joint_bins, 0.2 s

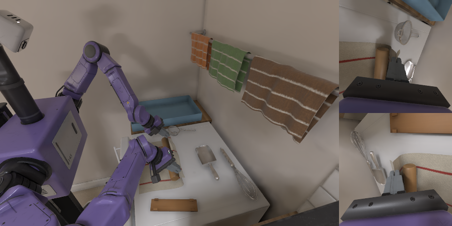R joints 110 47 66 123 -101 -80 19, 536 -138 73, 64 0 -77, -77 0 -64, 2. L joints 144 8 35 118 -93 -44 31, 536 81 75, 64 2 -77, 77 0 64, 2. Torso joints 685. Base. Camera 430 -536 644, 16 81 -57, 98 -22 -2

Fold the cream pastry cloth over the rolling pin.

124 132 120 146 94 117 155 15 126 122 129 146 90 99 187 14 128 128 128 128
